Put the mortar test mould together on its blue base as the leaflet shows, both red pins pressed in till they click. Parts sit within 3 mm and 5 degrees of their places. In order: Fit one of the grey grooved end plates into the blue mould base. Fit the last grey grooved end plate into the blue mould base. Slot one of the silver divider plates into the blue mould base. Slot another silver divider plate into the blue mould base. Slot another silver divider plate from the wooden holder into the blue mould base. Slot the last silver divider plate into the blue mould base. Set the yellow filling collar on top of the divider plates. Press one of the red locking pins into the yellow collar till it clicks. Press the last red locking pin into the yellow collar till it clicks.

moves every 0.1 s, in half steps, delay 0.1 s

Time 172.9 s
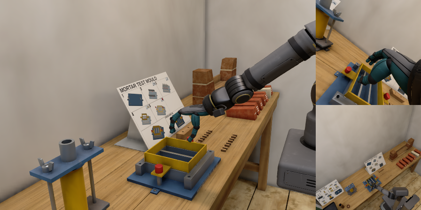C516 R513579440466594500419471551048t513509604i518569605m504570605e611499405

done
